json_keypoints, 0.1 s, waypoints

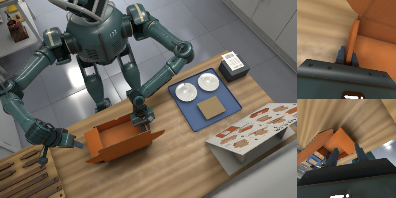R 547 -255 201, 3 29 -96, -46 -85 -27, 50. L 538 65 22, 48 2 -88, 5 -100 0, 14. Base. Camera 910 -34 1121, -44 14 -89, 36 93 -3
{"right": {"points": [542.8, -288.8, 315.9, 562.9, -224.8, 210.4, 530.7, -284.4, 191.5]}, "left": {"points": [480.3, 62.0, 127.3, 539.2, 47.8, 22.4, 537.5, 81.3, 22.3]}, "base": [0.0, 0.0, 0.000]}

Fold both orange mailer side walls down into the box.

{"right": {"points": [536.8, -298.7, 267.1, 534.6, -242.6, 155.3, 535.4, -311.8, 142.7]}, "left": {"points": [480.3, 63.7, 118.5, 540.1, 49.8, 14.0, 538.5, 83.2, 14.0]}, "base": [0.1, -0.4, 0.000]}
